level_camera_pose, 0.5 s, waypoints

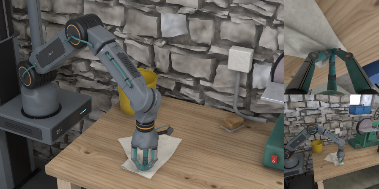R 10 946 1246, 0 100 0, -11 0 -99, 0, tips 0 -7 147, 6 2 148, -7 6 148. Camera 969, 0 48 88, 100 0 0
R503736561500600500489500401000t500500500i500500500m500500500

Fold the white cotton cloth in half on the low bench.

R500736562500600500489500401000t500510495i487494492m512491492
